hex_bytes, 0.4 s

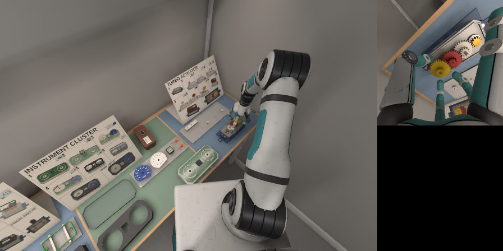R 310 829 613, 1 100 0, -66 1 75, 57, tips 0 -37 147, 112 -36 130, 22 30 147, -21 30 146, -112 -37 130. Camera 1763, 0 83 56, 100 0 0

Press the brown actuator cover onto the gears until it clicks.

9688DE6787FA7FB8E985F80077C7FA8008008008548648017B8869801800800800
